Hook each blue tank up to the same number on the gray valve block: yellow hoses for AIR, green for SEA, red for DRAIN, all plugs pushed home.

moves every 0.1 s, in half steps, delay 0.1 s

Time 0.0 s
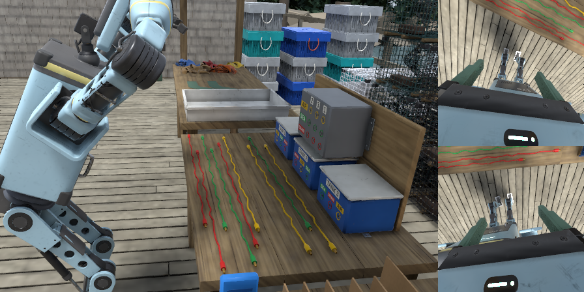C522 R451560532501600501529500404110e454538462 L442561603500600500529500404110e405531666

hold
R498494499e518510509 L498494499e516512502
R496478499501500498500e536516520 L496478499501500498500e541524501
R498462499e524492517 L498460499e549520495
R498448499501500498500e502464509 L498448499501500498500e536500489
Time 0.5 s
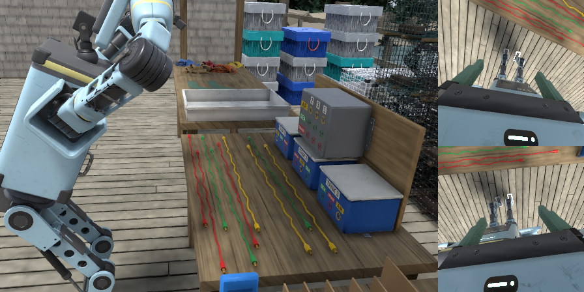C522 R451556532502600501529501404110e458540464 L442557603501600500529500404110e410534666

R496442499e491450504 L496442499e512474487
R496450499e487452501 L496448499e494460492
R498460499e488456499 L498458499e487458494
R504468501e487462496 L504468501e485462496
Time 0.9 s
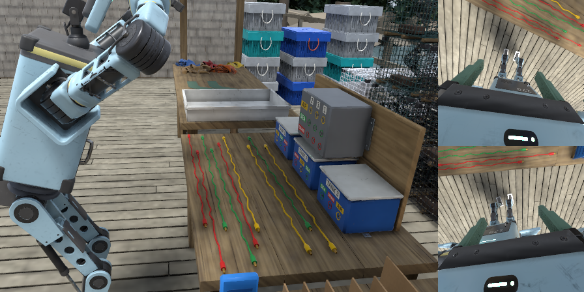C522 R450544532503600501529500404110e456530465 L441545603502600501529500404110e413529664

R508480502499500502500e488470497 L508482502499500502500e486472498
R508496502499500504500e495486496 L510498503499500504500e494488500
R506502502 L506504502
hold
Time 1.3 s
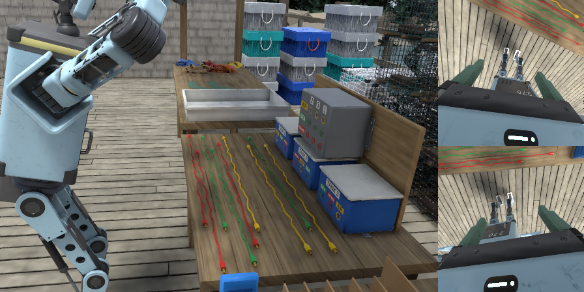C522 R451541532501600501529501404110e454523464 L442542603500600500528500404110e410523663

hold
hold
R501510496501504498460e492496490 L496510507501496498460e487494511
R507528491499508496460e484494475 L497526520503492497460e470492525
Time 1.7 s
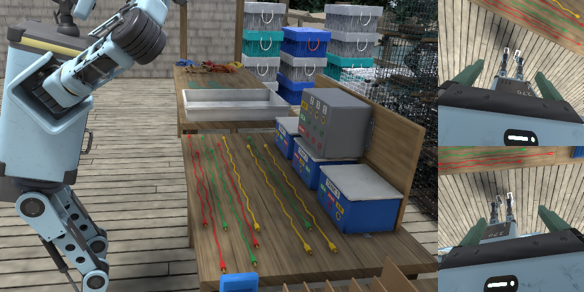C522 R451541532501600501529500404110e454524464 L442543603500600500529500404109e411523664

R514548485498514493460e477498463 L494546538504486495460e453486541
R520568479498518491460e483514458 L490566551506480493460e440490552
R521578475499522489460e490530460 L488576559507478491460e448506554
R522578473499522489469e496534463 L488576559507478491470e458528553
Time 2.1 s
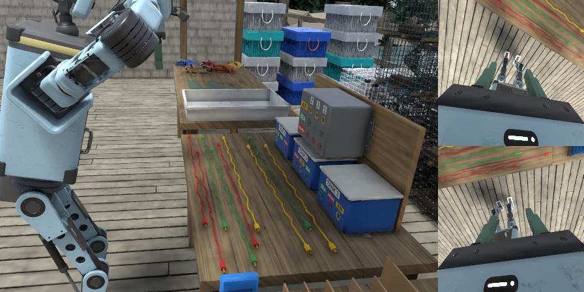C522 R455554528506600499517498401054e451525457 L441555613504600505540503409053e401521672

R524582473499524489500e497538466 L487582561507476491500e465538551
R526582474499524489500e498538470 L487580561508476492500e464538548
R524582473499524489500e497538472 L487580563508476492500e463538544
R524580473499522489500e497536474 L487580561507478491500
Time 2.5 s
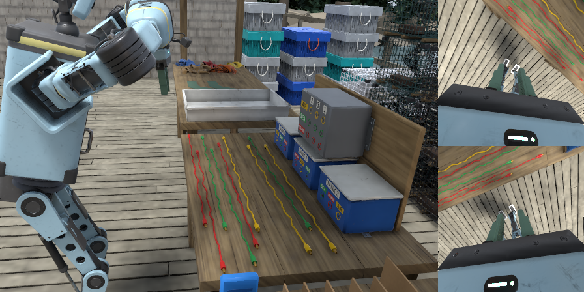C522 R461572522514599496498496400030e450533450 L438573626509599511556504418030e393528683

R522582473497522489500e500536477 L487582561507478491500
R524582473497524489500e497538481 L489580563508476492500e480526521
R524580473499524489500e501518490 L487578563508476492500e462544531
R524580472499522487500e497538482 L487576563507476490500e458556532
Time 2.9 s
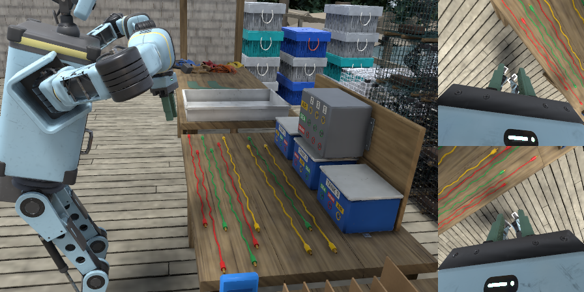C522 R466591517521597491480496402030e450541445 L435591640512597519570505429030e384537691

R523580471499522487500e500550484 L485582562507476491500e459552528
R522582473499524489500e501542490 L487580561507478491500
R523586471497524489500 L487584563508476492500e461554522
R524576473497522489500 L487576561509476490500e465552515
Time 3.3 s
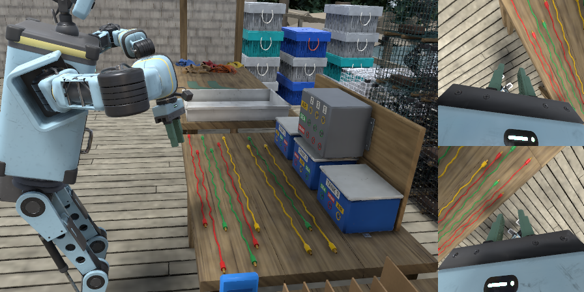C522 R472609510527595486462497408030e449550441 L432609654515595526582503443030e375549698

R519574476498520491500 L486574556506480493500
R518562478499518489500 L489560547506482493500
R513544485500512494500 L493542533505488495500
R507526491501508496500 L495526519503492497500
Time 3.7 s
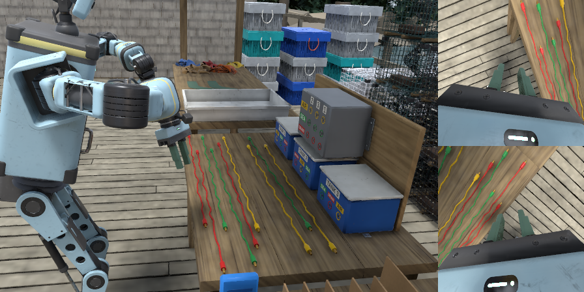C522 R476624505531593480449499414030e450557441 L429624665515593533590501456030e368558701

R504510495 L497512510
R501502498
hold
hold
hold
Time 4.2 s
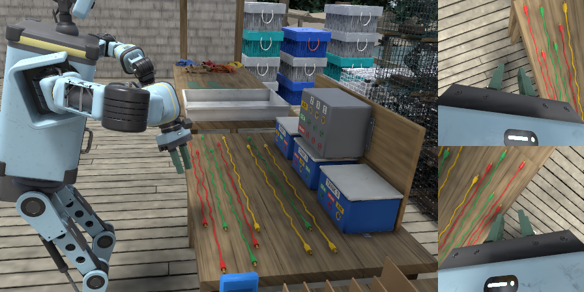C522 R477626505532593480446500416030e450559440 L429626667516593534591500459030e366560701

B506501498
B516503495
B528505492
B539507489
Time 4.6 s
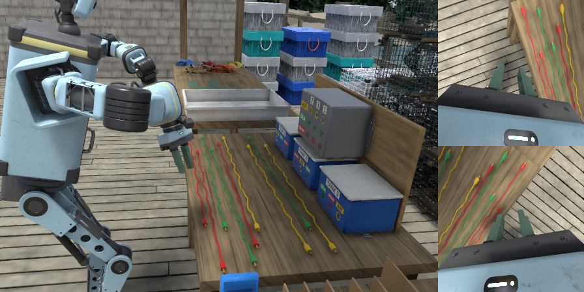C522 R480626505532593480446501416030e452559441 L433626668516592534591500457030e370560702

B548508486
B555509483
B559510482
B562510482
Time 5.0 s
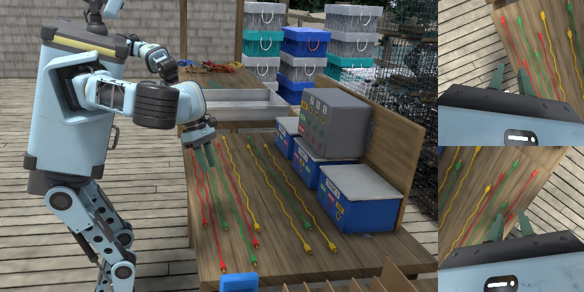C522 R498626510531593478442500419030e465559447 L459626674518593533588500453030e394560711

B564510481
B562510481
B558510483
B552509485
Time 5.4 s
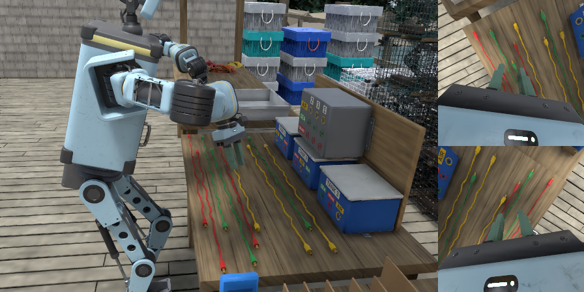C522 R522626514529593477437500422030e485559453 L492627681519593532586500448030e429560721

B545508486
B536506489
B526504492
B514503496
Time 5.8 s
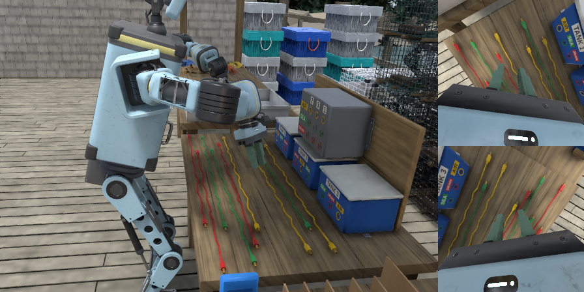C522 R537626517528593475434500425030e499559457 L514627684520593531584500445030e455560727

hold
hold
hold
hold
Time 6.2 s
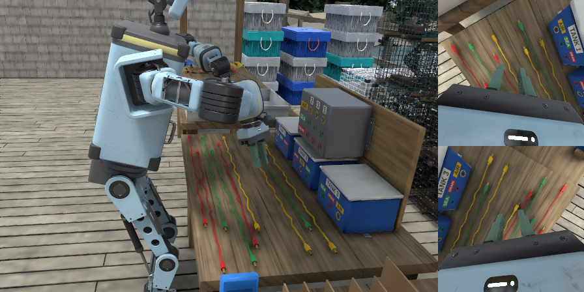C522 R538626517529593475434500425030e501559458 L515626684521593531583500445030e459560728

hold
hold
hold
hold
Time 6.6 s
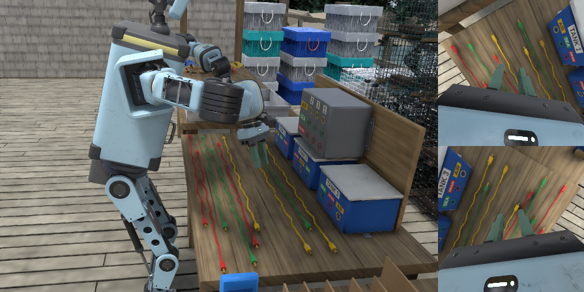C522 R538626517528593475434500425030e501559458 L516626684521593531583500445030e459560728

hold
E500501
E501514
E502539
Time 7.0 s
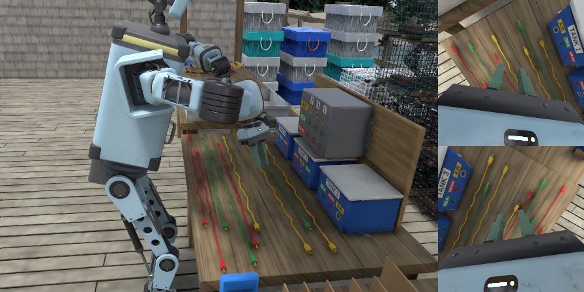C522 R538626517528593475434500425030e501559458 L516626684521593531583500445030e459560728

E503564
E504574
E503561
hold
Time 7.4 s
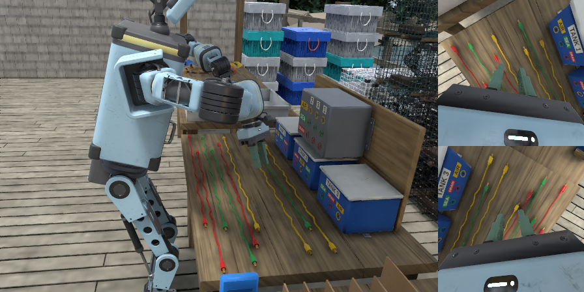C522 R538626517528593475434500425030e501559458 L516626684521593531583500445030e459560728

hold
hold
hold
hold
hold
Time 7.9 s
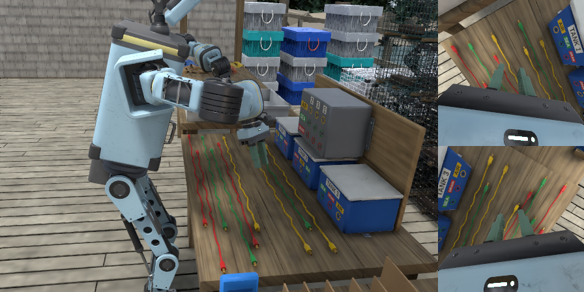C522 R538626517528593475434500425030e501559458 L516626684521593531583500445030e459560728

hold
R503508492500504500497 L501510510500496500500
R507518481498508500500 L501522526502490500500
R511532465496516497500 L498540546504482499500
R514544453496522497500 L494556562504474499500
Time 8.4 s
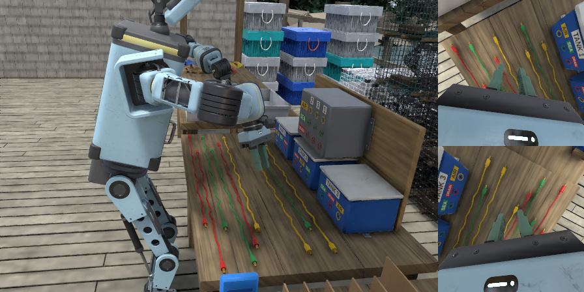C522 R539629514528592473431500428027e501560457 L516630688519592534586501449030e458561728

R515550446494526497500 L485564571504470499500
R515552444494528497500 L476564574506470499500
R510552441494528497500 L464562572506470499500
R506552438494526497500 L451560568506470499500
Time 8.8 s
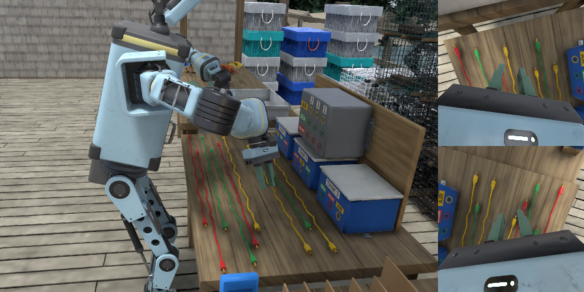C522 R543640502523591465418499443027e499564456 L512644704512591541595501470030e453566730

R500550436495526495500 L436552560506470499500
R492546434495528495500 L423542550504470499500
R480540435494526497500e479506487 L414534541506470499500
R470536438496526497500 L409530532506470499500
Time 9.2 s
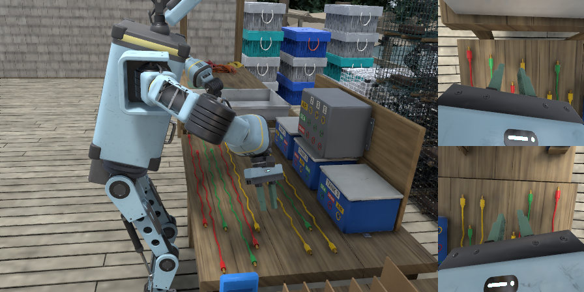C522 R542651487517589457407499462027e495568453 L497655717502589546600501493030e442569732

R465536441496528497500 L408532526506468499500
R463542445494526497500 L408538524506470499500
R468552455496516497500 L417550519504482499500
R476560469498508500500 L427556515500492500500
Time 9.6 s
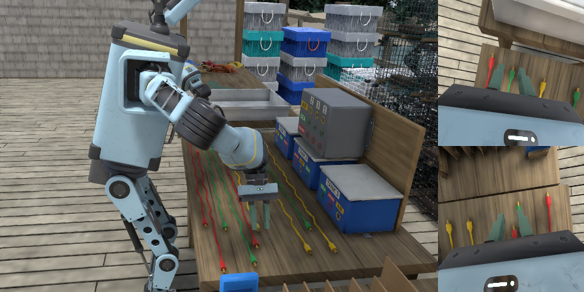C522 R535660475509587451402500481027e490570450 L476663723492587549599500515030e431569732

R486556482 L444556509500496500500
R495546491 L463550503
R498534498 L480536499
R500520500 L488522498
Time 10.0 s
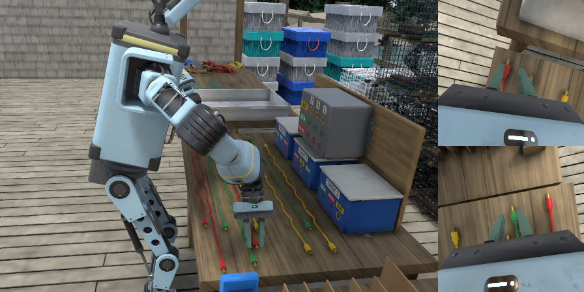C522 R532672471508587451401500483027e491574451 L465674724491587549598500518030e429571732

R498508500 L496510499
R498502500
L500500500
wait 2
R500508500 L498506498500502500500
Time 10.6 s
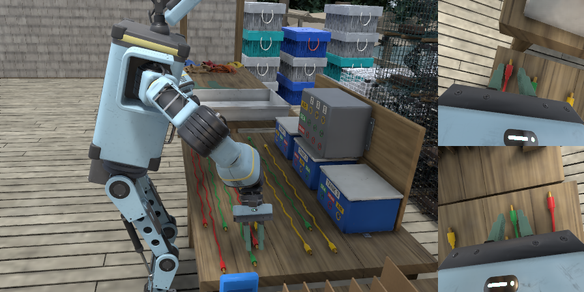C522 R532674471508587451401500483027e492575452 L464676724491587549598500518030e430571732

R500516500 L498514498500504500500
R498524500500502500500 L498520498500506502500
R498530500 L500526498500506502500
R498534500500502500500 L500528498500504500500
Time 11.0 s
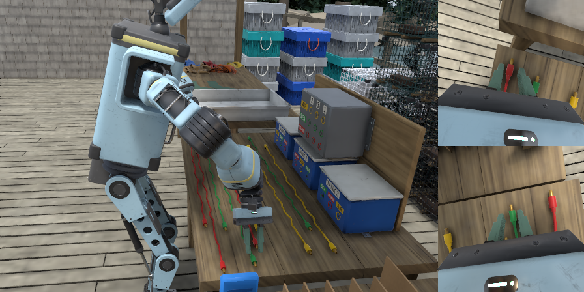C522 R532677471508587451401500484027e493577453 L464679724492587549599500515030e432573732

R498530498 L500526500e512516498
R500522500 L500518500e506512499
R500514500 L498512500e504510499
hold
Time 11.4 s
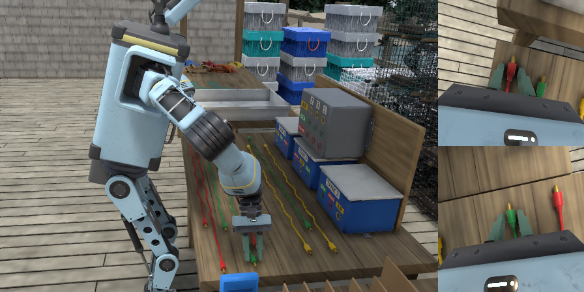C522 R531683471507587451401500485027e495580455 L464684723493587550599500513030e435576731

hold
R500506500500500500500
R500506500500500500473 L500502500500502500470
hold
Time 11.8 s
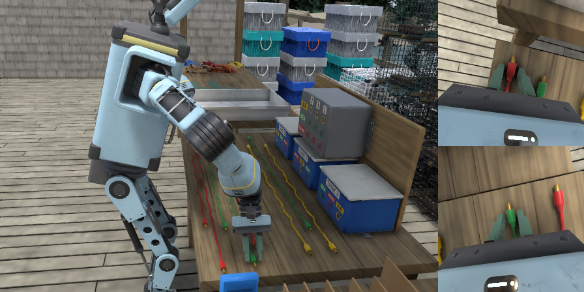C522 R531684471508586450401500485027e495580455 L464685723493586550599500513030e435576731

L502502500500500500500
hold
hold
hold
hold
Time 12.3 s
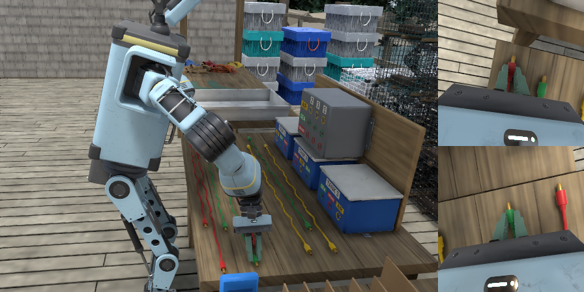C522 R532684471509586450401501484015e496580455 L464685723493586550599501513014e435576731

hold
L512492502
L526480501
L547460498500508500500
L564444492500516500500
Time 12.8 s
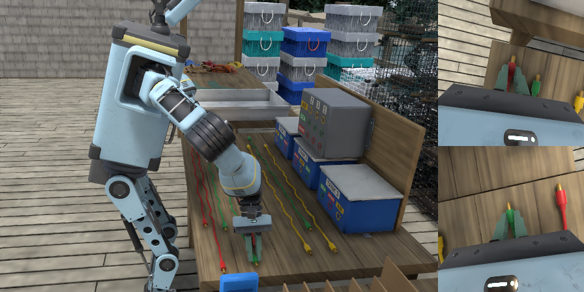C522 R532684471509586450401501485015e496580455 L468682724494586550599500512014e435576731

L565440480500526500500
L563442464500534500500
L555448447500538500500
L547456432500538500500
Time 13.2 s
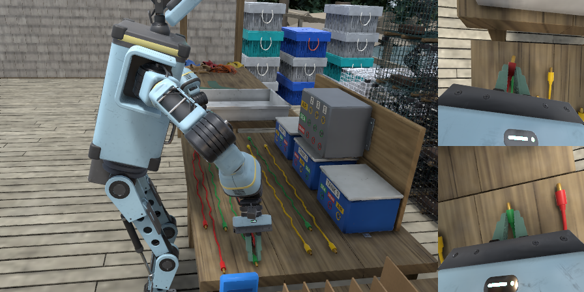C522 R532684471509586450401501484015e496580455 L482669718505587550600500490014e435573732

L535468420500536500500
L527476415500536500500
L524480408500538502500
L524484406500538502500e564520488
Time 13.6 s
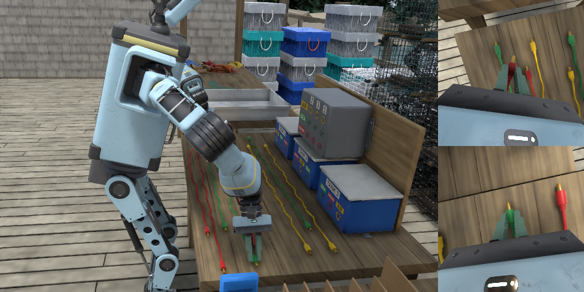C522 R532684471509586450401501484015e496580455 L489662700518587546593501462014e441575731

L528488409500538500500e571520483
L532490409498536500500
L534494410498536500500
L536494410500538500500
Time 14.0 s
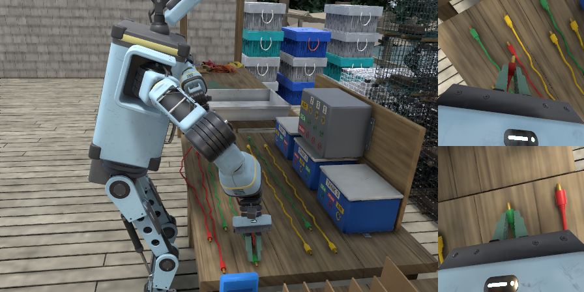C522 R532684471509586450401501484015e496580455 L496659679530587539578501437014e456581727

L536494412500538502500
L540496412498536502500e576516458
L542498411498536500500e577512454
L544498413500538500500
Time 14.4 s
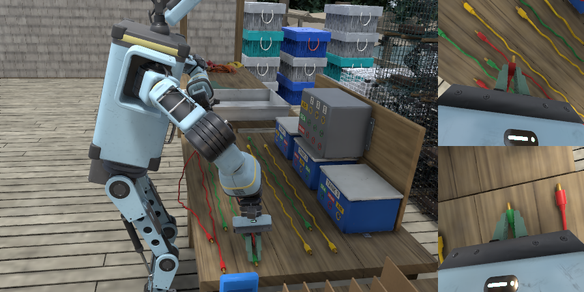C522 R532684471509586450401501484015e496580455 L504658660540587528557501418014e473586719

L544500413500538500500
L545502415498538500500
L551502418498538500500
L557504421500536500500
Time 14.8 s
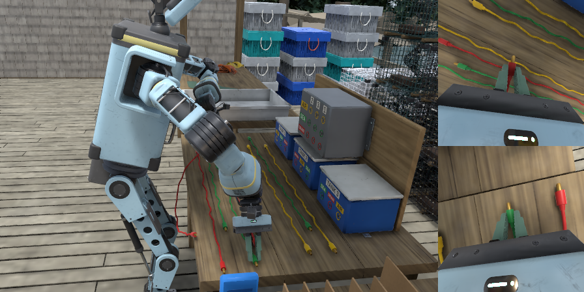C522 R532684471509586450401501484015e496580455 L514659641546587515530500405014e488588708

L566508426500526500500
L575512433498514500500
L586518445498506500500
L590522459
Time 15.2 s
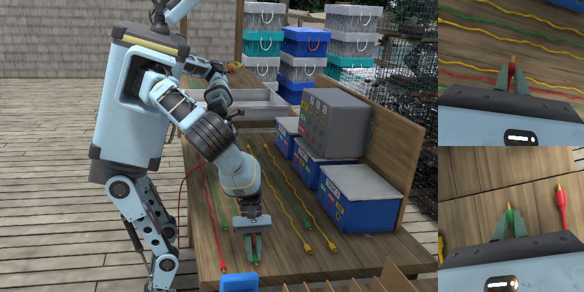C522 R532684471509586450401501484015e496580455 L530661625548587507514500401014e498588696

L596526478
L599530497
L600532509
L601532513
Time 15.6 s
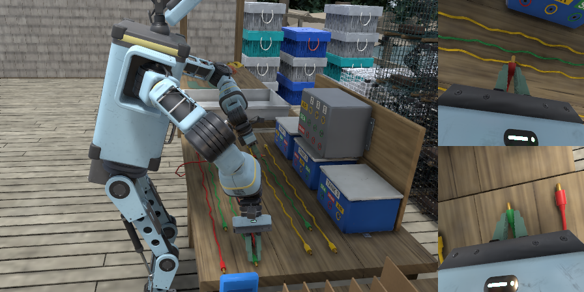C522 R532684471509586450401501484015e496580455 L552667621548587507514500401014e504589687

L599530515500500500500
L593526514
L581520513
L563514510
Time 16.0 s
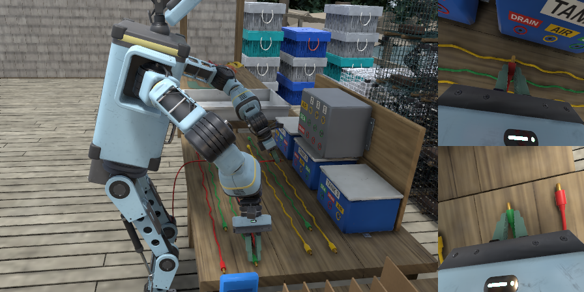C522 R532684471509586450401501484015e496580455 L573674624548588507514500401014e507591679

L544508506
L526504503
L512502502
L504500501
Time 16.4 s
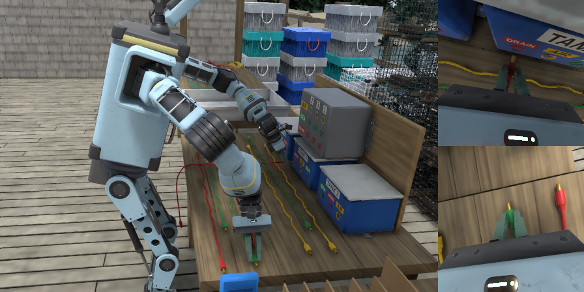C522 R532684471509586450401501484015e496580455 L582675626548587507514500401014e509592673

L500500500
hold
hold
hold
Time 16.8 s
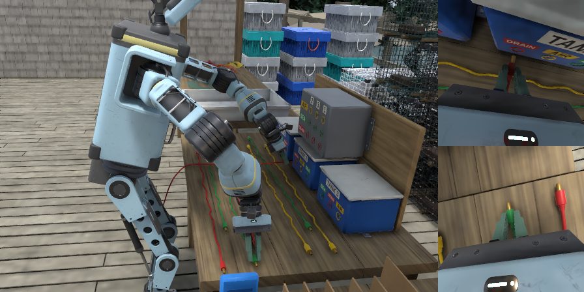C522 R532684471509586450401501484015e496580455 L582675626548587507514500401014e509592673

hold
hold
hold
hold
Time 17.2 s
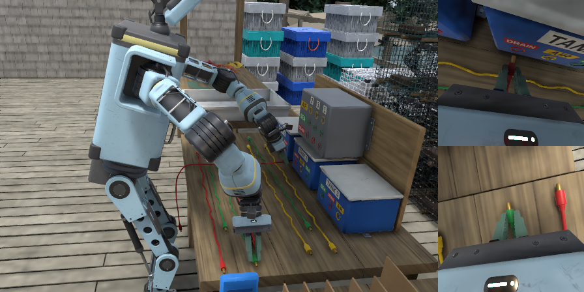C522 R532684471509586450401501484015e496580455 L582676626548587507514500401014e509592673

hold
hold
hold
hold
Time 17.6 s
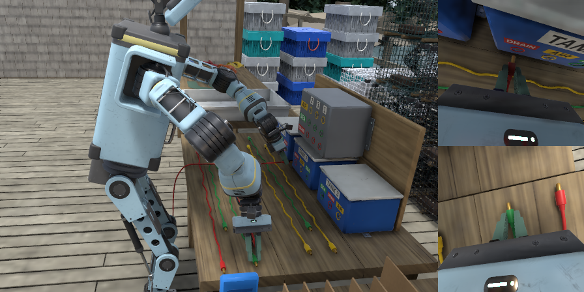C522 R532684471509586450401501484015e496580455 L582675626548587507514500401014e509592673

hold
hold
hold
hold
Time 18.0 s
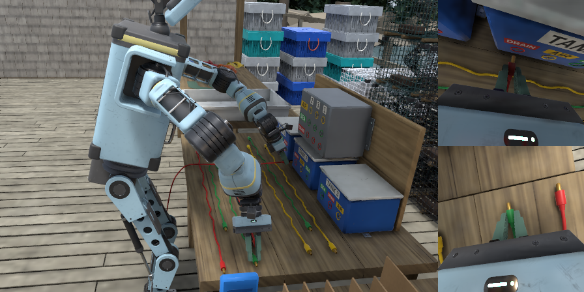C522 R532684471509586450401501484015e496580455 L582675626548587507514500401014e509592673

hold
hold
hold
L502500498
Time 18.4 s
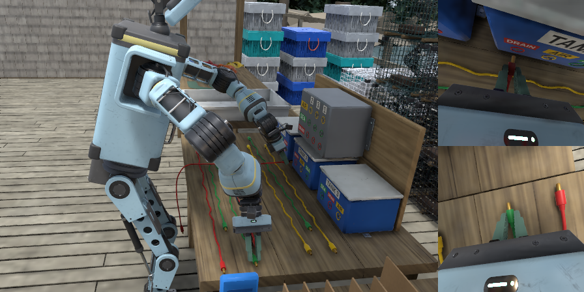C522 R532684471509586450401501484015e496580455 L582675626548587507514500401014e509592673

L507500495
L511500493
L515500496
L514500500
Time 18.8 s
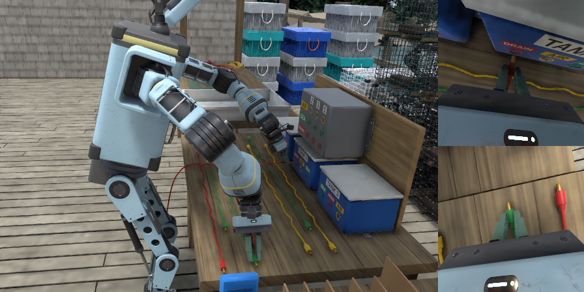C522 R532684471509586450401501484015e496580455 L583675625548587507514500401014e509592671

L514500502
L514500502500502500500
L514500502
L514498502
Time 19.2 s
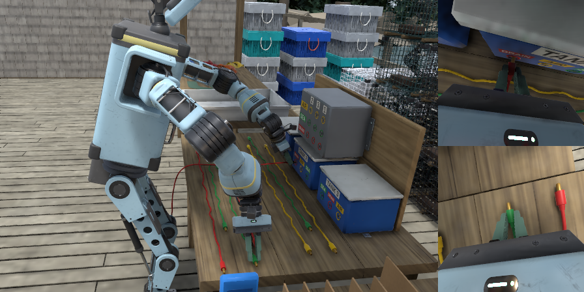C522 R532684471509586450401501484015e496580455 L586676625548588507513500401014e510592669

L518498502
L522498503
L526500503
L527500506
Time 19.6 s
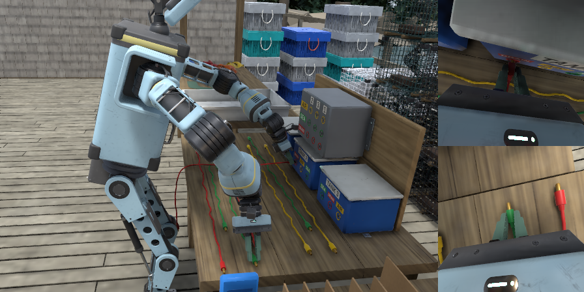C522 R532684471509586450401501484015e496580455 L588675625547588507513501401014e510593668

L535498507
L541498507
hold
L533496506
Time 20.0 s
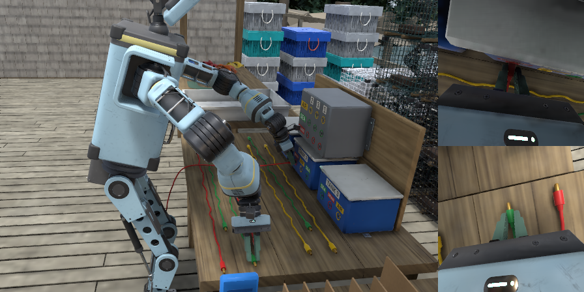C522 R531684471509586450401501484015e496580455 L589676626545589507513501401014e510593665

hold
hold
L531496506
hold
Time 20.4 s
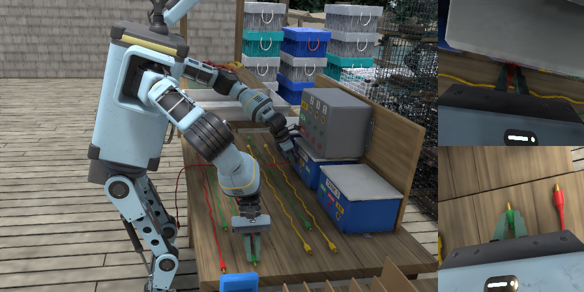C522 R531684471509586450401501484015e496580455 L589676626545589507513501401014e511593665

hold
hold
hold
hold
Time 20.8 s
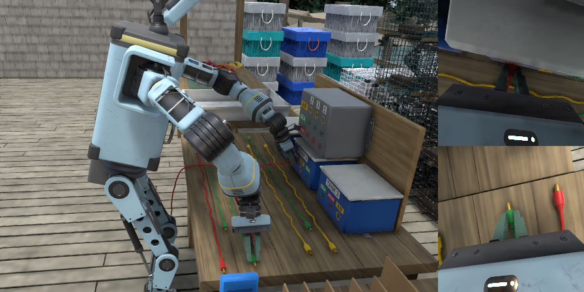C522 R531684471509586450401501484015e496580455 L589676626545589507513501401014e511593665

hold
hold
hold
hold
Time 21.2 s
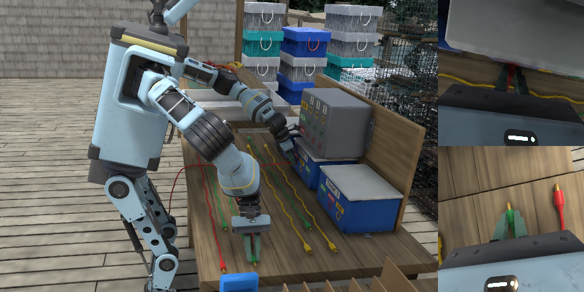C522 R531684471509586450401501484015e496580455 L589676626545589507513501401014e511593665

hold
hold
hold
hold
